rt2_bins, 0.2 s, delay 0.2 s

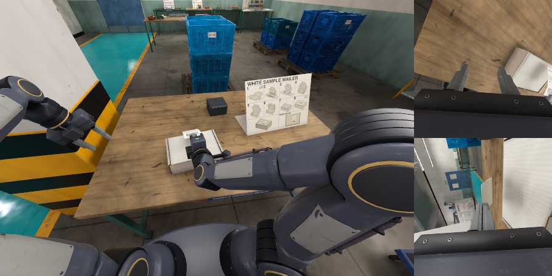R 447 -7 178, 95 15 -26, -26 -4 -97, 0. L 436 337 212, 16 -26 -95, 46 -83 31, 55. Base. Camera 51 -10 592, 68 -9 -73, -13 -99 0

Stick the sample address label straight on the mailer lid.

0 129 128 110 128 128 128 254 128 128 128 128 128 128 128 128 128 128
